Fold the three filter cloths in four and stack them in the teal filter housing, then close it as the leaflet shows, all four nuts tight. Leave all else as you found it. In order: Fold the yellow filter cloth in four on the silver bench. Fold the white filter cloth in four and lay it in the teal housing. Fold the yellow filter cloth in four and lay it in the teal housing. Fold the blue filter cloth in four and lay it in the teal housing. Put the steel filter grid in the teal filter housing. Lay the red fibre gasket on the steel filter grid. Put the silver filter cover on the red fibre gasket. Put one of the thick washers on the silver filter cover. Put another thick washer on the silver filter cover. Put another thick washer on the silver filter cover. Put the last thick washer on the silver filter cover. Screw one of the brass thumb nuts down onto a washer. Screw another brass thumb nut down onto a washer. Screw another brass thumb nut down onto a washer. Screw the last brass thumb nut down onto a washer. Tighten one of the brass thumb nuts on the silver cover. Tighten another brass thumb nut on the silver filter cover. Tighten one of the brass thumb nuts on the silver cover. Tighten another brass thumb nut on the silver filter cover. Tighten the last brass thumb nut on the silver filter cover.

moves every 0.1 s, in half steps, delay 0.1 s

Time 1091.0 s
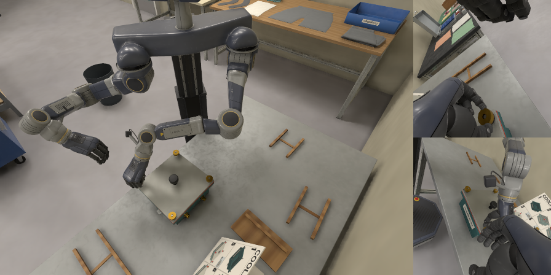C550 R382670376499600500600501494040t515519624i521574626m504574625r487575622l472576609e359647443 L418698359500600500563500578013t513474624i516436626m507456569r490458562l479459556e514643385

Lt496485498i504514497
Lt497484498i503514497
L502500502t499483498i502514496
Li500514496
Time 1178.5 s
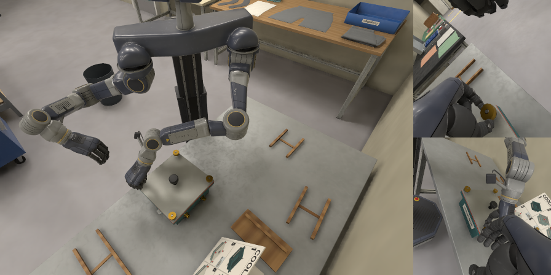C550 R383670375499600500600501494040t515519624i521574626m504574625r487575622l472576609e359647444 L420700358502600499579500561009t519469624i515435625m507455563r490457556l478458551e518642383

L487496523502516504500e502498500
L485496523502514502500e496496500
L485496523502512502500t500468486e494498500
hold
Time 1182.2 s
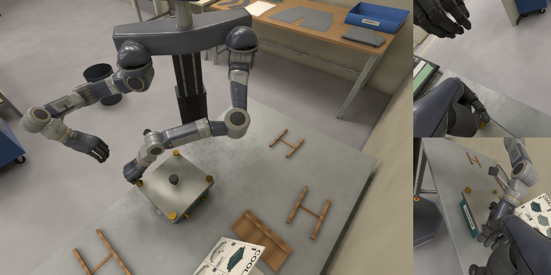C550 R383670376499600500600501494040t515519624i521574626m504574625r487575622l472576609e359647444 L417698364500600500597500524000t510445616i519459618m506455564r490457557l478459552e519643384

Lt505517508i498490506
Lt505514506i499493504
Lt505514506
Lt505512505i500493503
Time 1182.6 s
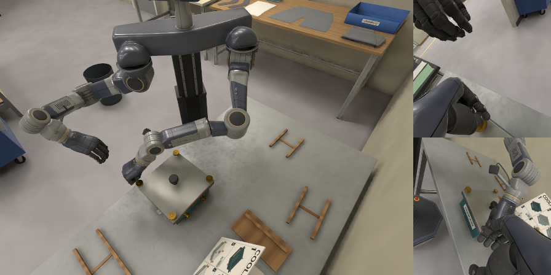C550 R382670376499600500600501494040t515519624i521574626m504574625r487575622l472576609e359647444 L417698365499600499597501524000t509447618i518456623m506456574r490460566l479461560e519643384

R504498500 Lt504514505i500491503
L506506498t505529505i499480504
L506502498t505543504i500473504
L506496500t502538505i500470505
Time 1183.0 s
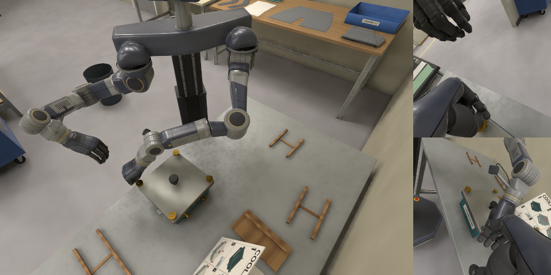C550 R382670376499600500600501494040t515519624i521574626m504574625r487575622l472576609e359647444 L416698364499600500597501524000t510448618i519455622m506456574r490460566l479461560e519643384

L508494502t503529504i499480502
L502488504t500506501i498493500
L500488504t501498501i498498499
L500490504500498500500
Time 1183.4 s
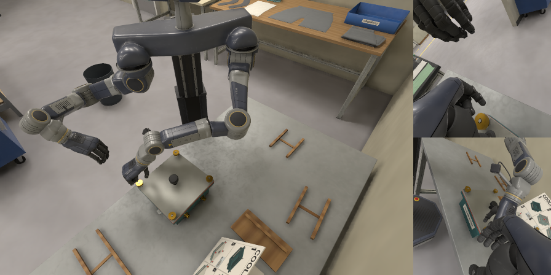C550 R382670376499600500600501494040t515519624i521574626m504574625r487575622l472576609e359647444 L417696364500600500597500524030t513486623i517425627m506457574r490460566l479461560e520642384

L502492502500494500500i499500499
L504496498500490500500
L504498498500486500500
L506496496500482500500t501499500
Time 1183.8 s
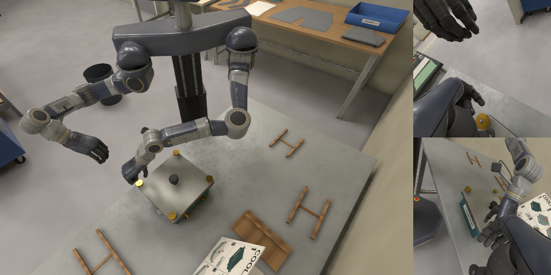C550 R382670376499600500600501494040t515519624i521574626m504574625r487575622l472576609e359647444 L417695363500600500595500530027t514482624i516425626m506457574r490460566l479461560e520642383

L506496496500478500500i499500499
L506496496500474500500
L506498494500470500500i499500500e496490498
L506498494500468500500
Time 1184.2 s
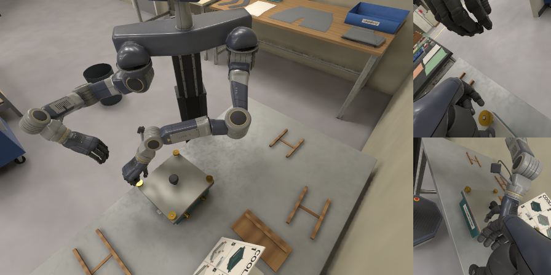C550 R382670376499600500600501494040t515519624i521574626m504574625r487575622l472576609e359647444 L418695362500600501589500546026t515482624i515425625m506457574r490460566l479461560e520641383

L508498492500464498500
L508498492500464498500
L506498492500464500500
L506498494500470500500
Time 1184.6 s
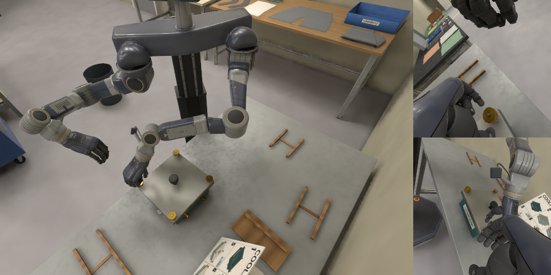C550 R382670376499600500600501494040t515519624i521574626m504574625r487575622l472576609e359647444 L419695360501600501575499566026t515482624i515425626m506457574r490460566l479461560e518640383

L506500498500478500500e488494500
L504500500500486500500
hold
hold
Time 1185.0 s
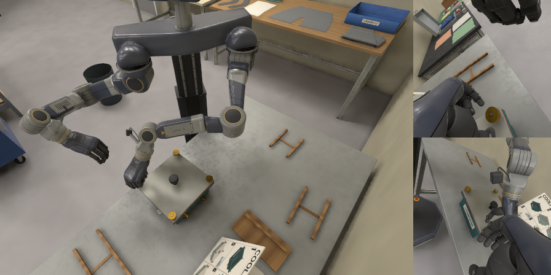C550 R382670376499600500600501494040t515519624i521574626m504574625r487575622l472576609e359647444 L420695358500600501562499578026t515482624i515425626m506457574r490460566l479461560e516639383

L502500502498500500500
L500504504
L498508506498502500500
L498512506
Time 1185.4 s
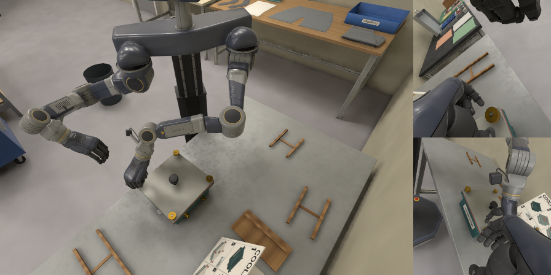C550 R382670376499600500600501494040t515519624i521574626m504574625r487575622l472576609e359647444 L420696359500600500562500578026t515482624i515425626m506457574r490460566l479461560e516639383

L500514504
L502514504
L502512504
hold
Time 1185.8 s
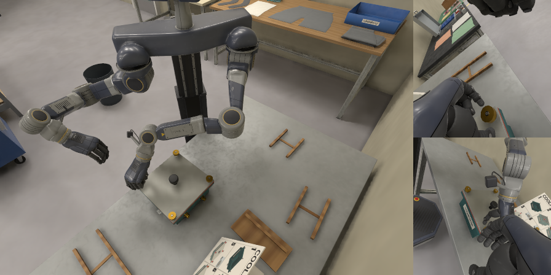C550 R382670376499600500600501494040t515519624i521574626m504574625r487575622l472576609e359647444 L420699359500600500563500578026t515482624i515425626m506457574r490460566l479461560e515641384

L502502502
hold
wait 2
Lt500496501i500506500
hold
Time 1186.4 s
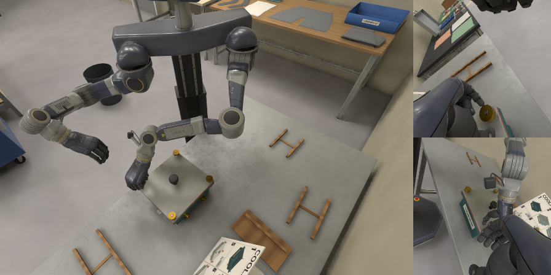C550 R382670376499600500600501494040t515519624i521574626m504574625r487575622l472576609e359647444 L420699359500600500563500578026t515482624i515425626m506457574r490460566l479461560e515641384

Lt500496500i500506500
Lt500495500i500506500
Lt500495500i500506500
Lt500495500i500502500
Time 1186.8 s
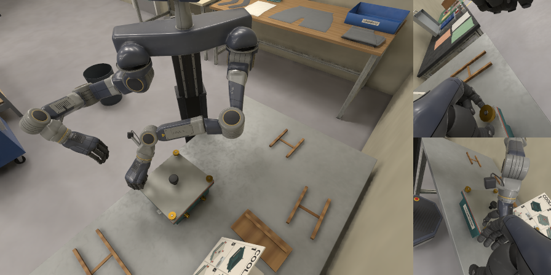C550 R382670376499600500600501494040t515519624i521574626m504574625r487575622l472576609e359647444 L420699359500600500563500578018t515477624i515431626m506457574r490460566l479461560e515641384

Lt500495500i500501499
Lt500495500
Lt500495500
Lt501492497i502512497m500500499r500500499l500500499
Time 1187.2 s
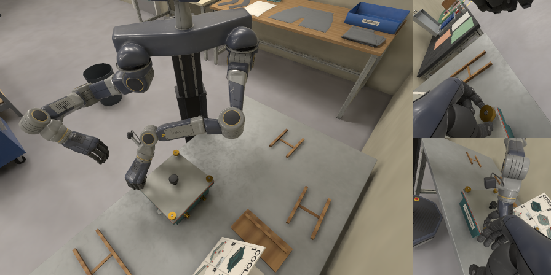C550 R382670376499600500600501494040t515519624i521574626m504574625r487575622l472576609e359647444 L420699359500600500563500578012t515471625i515432625m506456574r490460566l479461560e515641384

Lt502486495i503519495m500500497r500500497l500500497
Lt502482493i504522493l501500497
Li503521493m500500497r500500497
Lt502478493i503523492m500500497r500500497l501499498
Lt502475491i504526490m500500497l501500498
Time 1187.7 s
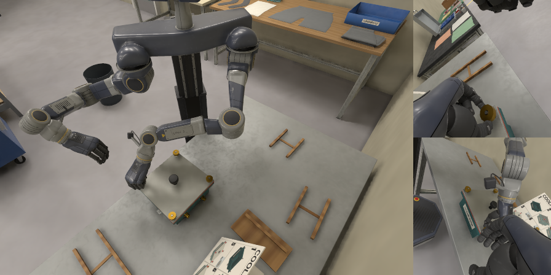C550 R382670376499600500600501494040t515519624i521574626m504574625r487575622l472576609e359647444 L420700359500600500563500578009t515470624i515435625m507456571r490460563l479461557e515641384

Lt503474490i505528489m500500497r500500497l500500498
Lt504471488i506531487m500500497l500500498
Lt504469487i506532486m500500497r500499497l500500498
Lm500500497l500499498
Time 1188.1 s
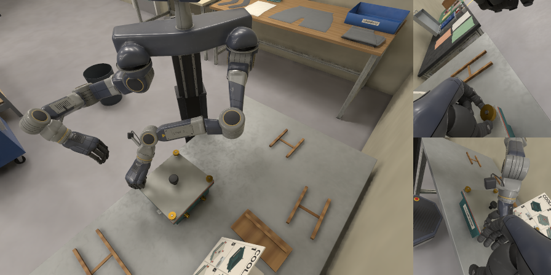C550 R382670376499600500600501494040t515519624i521574626m504574625r487575622l472576609e359647444 L420700358500600500562500578008t515469624i515436625m507456567r490460560l479460554e515641384

Lm500500497r500499498l500499498
hold
hold
L496496508500506502500m500499499r500499499l500499499
L496496508500508502500
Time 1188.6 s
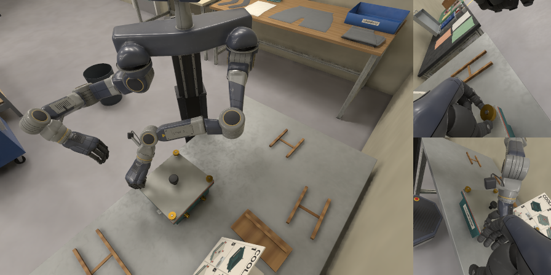C550 R382670376499600500600501494040t515519624i521574626m504574625r487575622l472576609e359647444 L420700358501600500562500578008t515469624i515436625m507456564r490459557l479459552e515641384

L494498508500510500500
L494498510500510500500r499499499
L492496510500512502500
L492496512500512502500
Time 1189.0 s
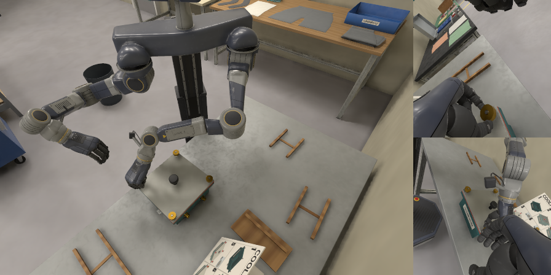C550 R383670376499600500600501494040t515519624i521574626m504574625r487575622l472576609e359647444 L420700358501600499566500575009t516469624i515436625m507455563r490458556l478458551e516641384

L492496512500512502500
L491498514500512502500
hold
Lt501469486r500499500
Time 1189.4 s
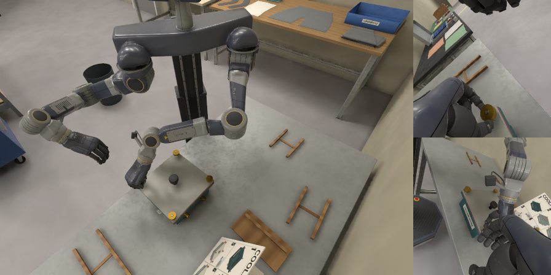C550 R383670376499600500600501494040t515519624i521574626m504574625r487575622l472576609e359647444 L420700358501600499571500570009t517469624i515436625m507455563r490458556l478458551e517642384

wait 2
L489496516502508502500
L487496519502514502500
L485496521500516502500
L485496523500514502500e496492498
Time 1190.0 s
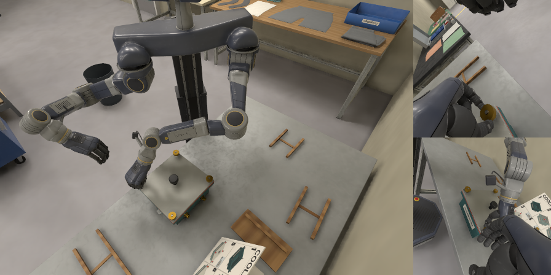C550 R383670376499600500600501494040t515519624i521574626m504574625r487575622l472576609e359647444 L420700358501600499574500567009t517469624i515435625m507455563r490457556l478458551e517642384

L485496523502510502500t499469487e492492498
hold
hold
Lt501469487
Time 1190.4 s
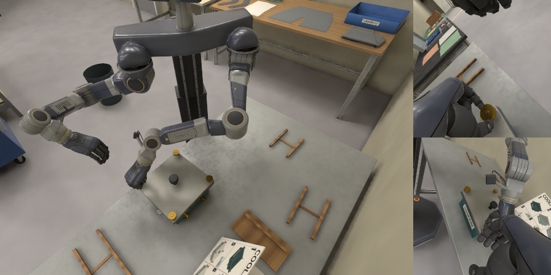C550 R383670376499600500600501494040t515519624i521574626m504574625r487575622l472576609e359647444 L420700358501600499577500564009t518469624i515435625m507455563r490457556l478458551e518640383

Lt502464483i507536482
Lt503460479i509540478
Lt503459478i509541477
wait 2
L483496525502508504500
L481496527502510502500
hold
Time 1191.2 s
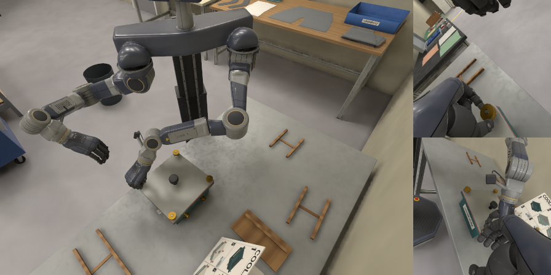C550 R383670376499600500600501494040t515519624i521574626m504574625r487575622l472576609e359647444 L420700358501600499578500563009t518468624i515435625m507455563r490457556l478458551e518641383

L479496529502508504500
L477496531502510504500
L477496533
hold
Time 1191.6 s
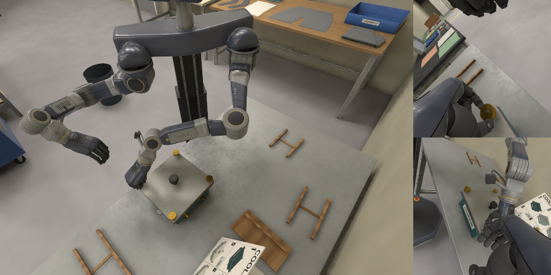C550 R383670376499600500600501494040t515519624i521574626m504574625r487575622l472576609e359647444 L420700358501600498579500562009t518469624i515435625m507455563r490457556l478458551e518641383

hold
L477496533504510504500
L475496535504512504500
L473496537502512504500
L474496539502512504500
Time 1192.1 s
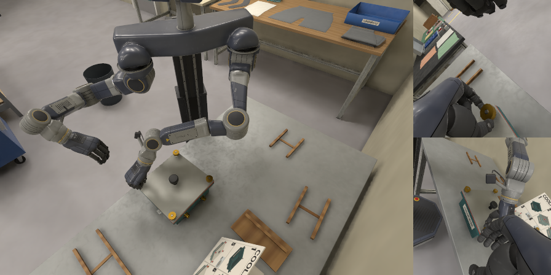C550 R383670376499600500600501494040t515519624i521574626m504574625r487575622l472576609e359647444 L420700358501600498580500561009t518469624i515435625m507455563r490457556l478458551e518641383

L474496541504514504500
L472496541
L472496541504512504500
hold
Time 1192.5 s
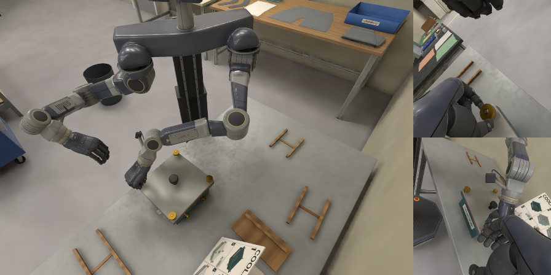C550 R383670375499600500600501494040t515519624i521574626m504574625r487575622l472576609e359647444 L420700358502600498581500558009t518468624i515434625m507455563r490457556l478458551e518641383

hold
L474496541504514504500
L474496543504518504500
L474496543504520504500
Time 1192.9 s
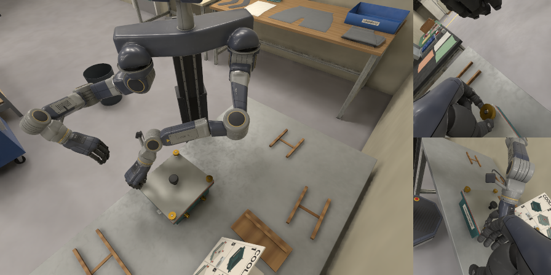C550 R383670375499600500600501494040t515519624i521574626m504574625r487575622l472576609e359647444 L420700358502600497583500556009t518468624i515434625m507455563r490457556l478458551e518641383

L474496543504520504500
hold
hold
L476496545506516504500
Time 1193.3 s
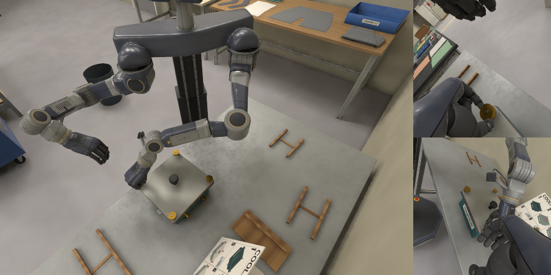C550 R383670375499600500600501494040t515519624i521574626m504574625r487575622l472576609e359647444 L420700358502600497586500551009t519468624i515434625m507455563r490457556l478458551e519641383

L476496545506520504500
L476496545504520504500
R498498508 L478496545504520504500
hold
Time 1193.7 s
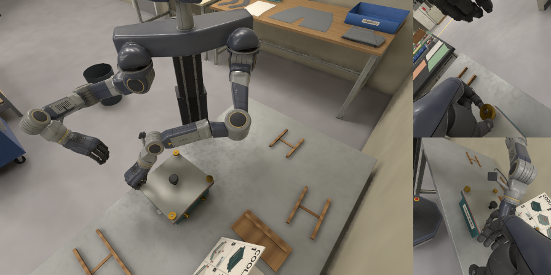C550 R383670375499600500600501494040t515519624i521574626m504574625r487575622l472576609e359647445 L420700358502600497589500546009t518468623i515434625m507455563r490457556l478458551e519641383

hold
hold
L478496545504514504500
L480496545504518504500
